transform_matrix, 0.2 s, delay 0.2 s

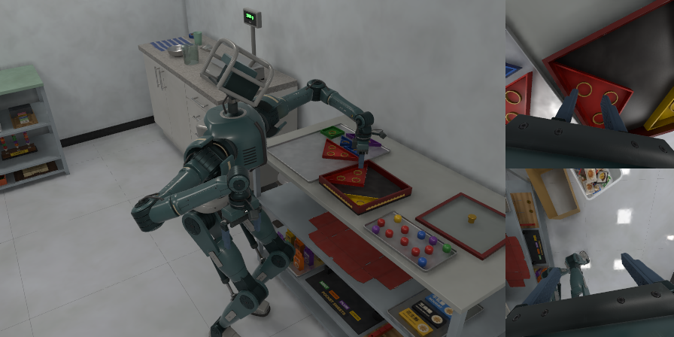R 298 -405 216, 0 -1 -100, -32 -95 1, 110. L 419 404 75, 1 -1 -100, 32 -95 1, 42. Base. Camera 900 -1314 1118, -44 73 -52, 87 49 -5
right matrix: 0.947 -0.321 -0.002 0.298 -0.321 -0.947 -0.006 -0.405 0.000 0.006 -1.000 0.216; gripper: 0.110
left matrix: 0.946 0.324 0.007 0.419 0.324 -0.946 -0.009 0.404 0.003 0.011 -1.000 0.075; gripper: 0.042
base: 0.000 0.000 0.000

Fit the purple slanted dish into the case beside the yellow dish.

right matrix: 0.947 -0.321 -0.002 0.298 -0.321 -0.947 -0.007 -0.405 0.000 0.007 -1.000 0.216
left matrix: 0.848 0.530 0.005 0.387 0.530 -0.848 -0.008 0.507 0.000 0.010 -1.000 0.072
